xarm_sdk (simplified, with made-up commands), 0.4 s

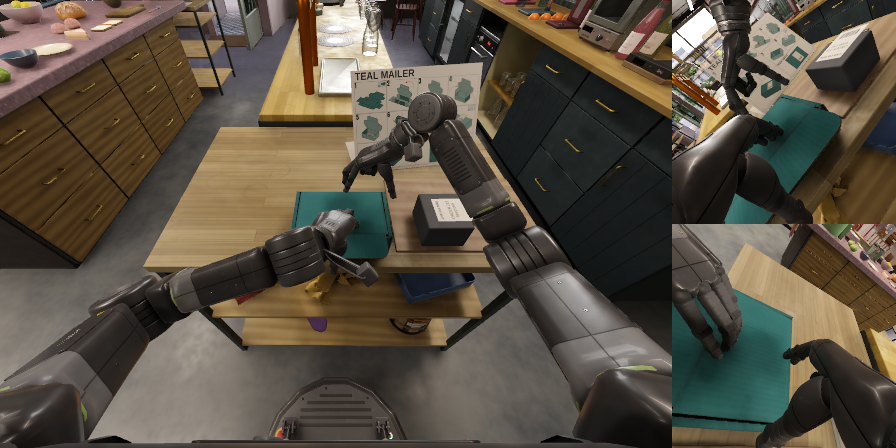R 551 -84 969, -6 -4 -100, 31 95 -5, 96, tips 15 -12 123, 24 105 124, 6 106 125, -10 40 66, -22 39 60. L 407 -19 934, 22 -10 -97, -88 40 -25, 96, tips 15 13 123, 21 -106 124, 4 -107 125, -13 -106 122, -28 -104 102. Base. Head 0 49. Camera 83 -1 1400, 64 0 -77, 0 -100 0
right.set_servo_cartesian([550.9, -84.3, 968.6, -176.9, -2.4, 161.8])
right.set_gripper_position(850)
right.move_thumb(15.1, -11.9, 123.1)
right.move_index(24.0, 105.5, 124.4)
right.move_middle(6.4, 106.3, 125.4)
right.move_ring(-9.7, 40.0, 66.1)
right.move_little(-21.7, 39.2, 59.8)
left.set_servo_cartesian([407.1, -19.3, 933.6, -165.7, -0.1, -114.3])
left.set_gripper_position(850)
left.move_thumb(15.5, 12.6, 122.9)
left.move_index(20.9, -106.1, 124.1)
left.move_middle(3.7, -106.7, 125.1)
left.move_ring(-12.6, -106.3, 121.8)
left.move_little(-28.1, -104.1, 102.3)
base.move(0.0, 0.0, 0.0)
head.move(0.0, 48.7)

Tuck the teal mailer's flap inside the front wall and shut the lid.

right.set_servo_cartesian([607.7, -31.0, 945.3, -180.0, -0.2, 174.7])
right.move_thumb(15.1, -12.4, 123.6)
right.move_index(24.0, 106.1, 124.4)
right.move_middle(6.4, 106.3, 125.3)
right.move_ring(-9.7, 40.3, 65.7)
right.move_little(-21.6, 39.2, 59.9)
left.set_servo_cartesian([407.1, -18.7, 933.2, -165.9, -0.2, -114.4])
left.move_thumb(14.6, 11.9, 123.5)
left.move_index(21.4, -106.0, 124.2)
left.move_middle(4.4, -105.8, 125.1)
left.move_ring(-12.6, -105.7, 122.0)
left.move_little(-28.1, -103.9, 102.9)
base.move(0.0, 0.2, 0.0)
head.move(0.1, 48.6)
